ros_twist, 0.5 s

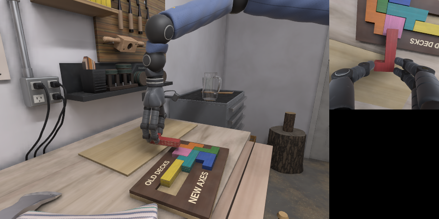R 784 -35 82, 0 -1 -100, -16 99 -1, 50, tips 0 -36 176, 15 36 178, -15 36 178. Camera 456 491 329, 47 -85 -24, -88 -48 -2

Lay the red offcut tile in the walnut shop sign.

twist: {linear: {x: -0.154, y: 0.192, z: -0.002}, angular: {x: -0.01, y: -0.01, z: 1.57}}
gripper: {position: 0.035}
thumb: {thumb_x: 0.000, thumb_y: 0.000, thumb_z: 0.000}
index: {index_x: 0.000, index_y: 0.000, index_z: 0.000}
middle: {middle_x: 0.000, middle_y: 0.000, middle_z: 0.000}
